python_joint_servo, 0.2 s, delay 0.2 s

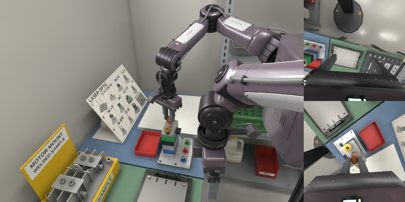R joints 112 48 -119 110 -73 9 -83, 454 -227 199, 0 0 -100, 79 -61 0, 24. L joints 151 34 -129 139 -54 32 -172, 323 131 303, 0 0 -100, 0 100 0, 110. Torso joints 827. Base. Camera 387 491 782, 15 -82 -56, -99 -12 -9
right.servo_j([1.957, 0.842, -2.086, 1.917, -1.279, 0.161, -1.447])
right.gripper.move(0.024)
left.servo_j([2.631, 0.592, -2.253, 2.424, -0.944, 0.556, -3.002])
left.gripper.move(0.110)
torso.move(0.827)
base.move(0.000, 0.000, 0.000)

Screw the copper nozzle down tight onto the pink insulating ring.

right.servo_j([1.946, 0.840, -2.088, 1.916, -1.271, 0.151, -1.446])
right.gripper.move(0.000)
